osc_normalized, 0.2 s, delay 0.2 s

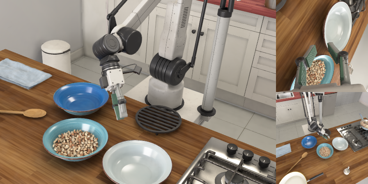R 537 85 113, 40 57 -71, 41 58 70, 30. Base. Camera 1388 636 834, -74 -43 -52, -53 85 6

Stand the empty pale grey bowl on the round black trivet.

[0.007, 0.011, -0.013, 0.000, 0.000, 0.000, 0.53, 0.000, 0.000, 0.000]
